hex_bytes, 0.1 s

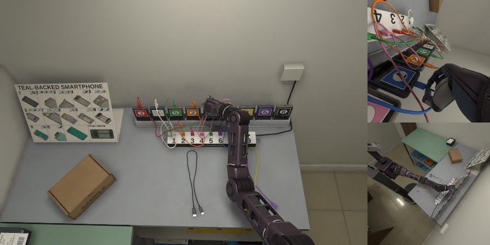R 29 1059 746, -2 48 88, -100 -5 0, 0, tips 14 32 89, 17 43 91, 5 38 53, -9 35 47, -18 35 42. Base. Camera 1240, -7 85 52, 100 8 0

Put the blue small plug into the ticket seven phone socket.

800800800800800800FFF7F57CC81A7F3832827800800800800800800800800800800800800
